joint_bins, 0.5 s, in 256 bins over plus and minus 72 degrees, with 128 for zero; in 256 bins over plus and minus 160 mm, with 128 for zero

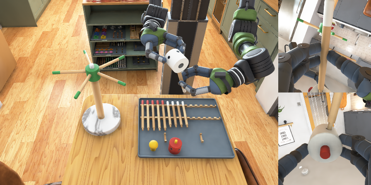R joints 1 11 124 -14 -52 -78, 692 -188 1397, 88 47 -5, -46 88 9, 42, tips 0 -30 144, 12 29 146, -12 29 146. L joints -13 41 68 54 -65 -141, 682 -138 1293, -28 -93 -23, 93 -20 -30, 5, tips 0 11 143, 12 -12 145, -12 -12 146. Torso joints 816. Base. Camera 1234 -270 1762, -72 -2 -69, -3 100 0

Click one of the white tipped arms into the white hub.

127 126 127 126 130 130 55 128 128 128 128 128 128 128 128 128 127 132 127 125 126 130 0 128 128 128 128 128 128 128 128 128 128 128 128 128
